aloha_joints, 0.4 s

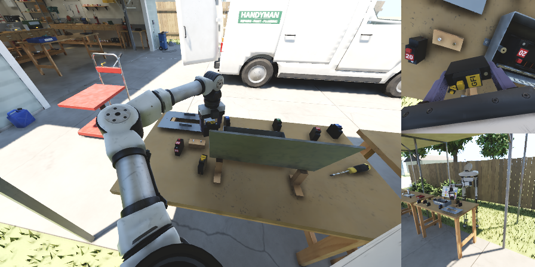R joints -15 106 92 83 74 90 -68, 756 -261 157, 0 0 -100, 1 -100 0, 75. Torso joints 642. Base. Head -20 41. Camera 250 -29 592, 71 -26 -65, -34 -94 0
[-0.266, 1.850, 1.606, 1.440, 1.289, 1.573, -1.179, 0.68, 0.642, 0.000, 0.000, 0.000, -0.345, 0.709]

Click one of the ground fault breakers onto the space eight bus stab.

[-0.023, 1.893, 1.708, 1.285, 1.229, 1.544, -2.083, 0.59, 0.642, 0.000, 0.000, 0.000, -0.345, 0.709]
